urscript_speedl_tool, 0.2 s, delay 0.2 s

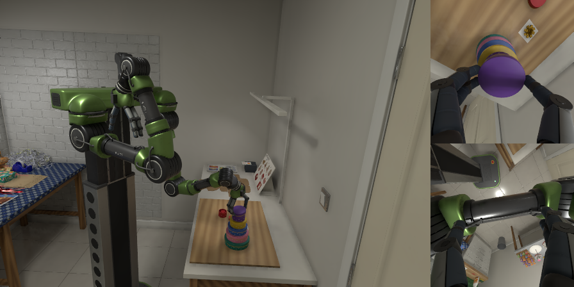R -329 223 938, 0 100 0, 85 0 -52, 126, tips 0 -75 146, 12 74 147, -12 74 147. L 162 720 1262, 13 99 8, 82 -15 55, 71, tips 0 44 145, 12 -44 147, -12 -44 147. Base. Camera 1742, 1 27 96, 100 -4 0

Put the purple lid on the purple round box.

speedl(in_tool([0.000, 0.000, 0.000, 0.00, 0.00, 0.00]), a=5) # right
rq_move(0) # right
set_thumb([0.000, 0.000, 0.000]) # right
set_index([0.000, 0.000, 0.000]) # right
set_middle([0.000, 0.000, 0.000]) # right
speedl(in_tool([-0.002, 0.002, 0.016, 0.25, -0.01, 0.00]), a=5) # left
rq_move(142) # left
set_thumb([0.000, 0.000, 0.000]) # left
set_index([0.000, 0.000, 0.000]) # left
set_middle([0.000, 0.000, 0.000]) # left
set_base([0.000, 0.000, 0.00])
